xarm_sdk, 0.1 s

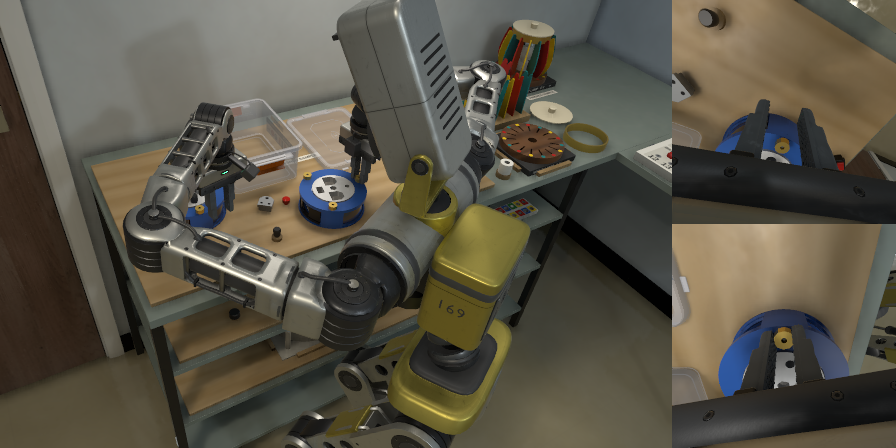R 296 -281 905, 0 0 -100, -97 26 0, 18. L 454 28 933, 0 0 -100, 25 97 0, 30. Base. Camera -172 693 1705, 35 -66 -66, -85 -52 7
right.set_servo_cartesian([296.1, -280.5, 905.0, 179.9, -0.2, -105.1])
right.set_gripper_position(136)
left.set_servo_cartesian([453.8, 27.5, 933.4, -180.0, 0.0, 165.5])
left.set_gripper_position(228)
base.move(0.0, 0.0, 0.0)

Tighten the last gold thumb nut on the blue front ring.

right.set_servo_cartesian([296.2, -280.5, 904.0, 179.9, -0.3, -106.8])
right.set_gripper_position(0)
left.set_servo_cartesian([454.0, 27.5, 933.4, -180.0, 0.0, 165.5])
